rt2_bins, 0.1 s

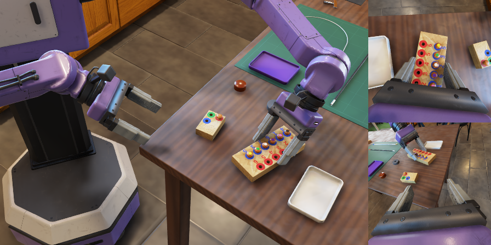R 426 238 895, 45 74 -50, 85 -52 0, 84. L 531 490 828, 16 -55 -82, -96 -28 0, 69. Camera 1019 105 1564, -63 23 -74, 33 94 1

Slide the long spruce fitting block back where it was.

0 128 128 128 128 128 128 27 129 132 127 128 128 135 95
